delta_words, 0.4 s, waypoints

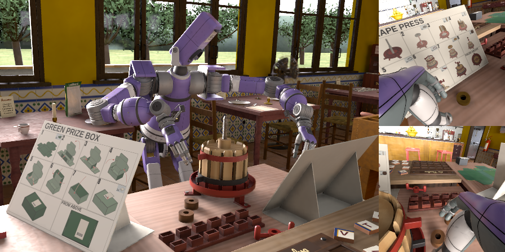R 3 439 1402, 45 89 4, 10 0 -100, 72, tips 15 3 125, 24 90 126, 7 90 126, -10 40 66. L 488 481 1592, -32 94 -12, -35 0 94, 30, tips 15 -24 125, 23 -69 125, 6 -69 125, -10 -40 66. Base. Camera 616, 1 22 98, 100 -3 0

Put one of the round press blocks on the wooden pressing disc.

R right 21 down 118 near 62 tipleft 3t500500500i500500500m500499500r500501499 L down 1 open 1t500500500i499501500m499500499r500500499 B500500500
